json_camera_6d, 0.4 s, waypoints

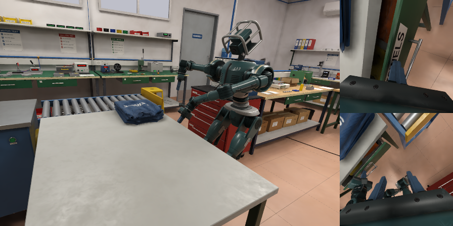R 67 -207 1577, -22 95 20, -2 -21 98, 55. L 58 81 1393, -59 81 1, 64 46 62, 0. Base. Camera 1274, 6 -94 -33
{"right": {"position": [0.067, -0.207, 1.577], "rotation": [-0.975, -0.213, -0.065, -0.019, -0.211, 0.977], "gripper": 0.055}, "left": {"position": [0.058, 0.081, 1.393], "rotation": [-0.497, -0.377, 0.782, 0.636, 0.455, 0.623], "gripper": 0.000}, "base": [0.000, 0.000, 0.000]}

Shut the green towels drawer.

{"right": {"position": [0.066, -0.206, 1.577], "rotation": [-0.975, -0.212, -0.065, -0.019, -0.211, 0.977], "gripper": 0.055}, "left": {"position": [0.041, 0.082, 1.386], "rotation": [-0.488, -0.382, 0.785, 0.622, 0.479, 0.619], "gripper": 0.000}, "base": [0.000, 0.000, 0.000]}
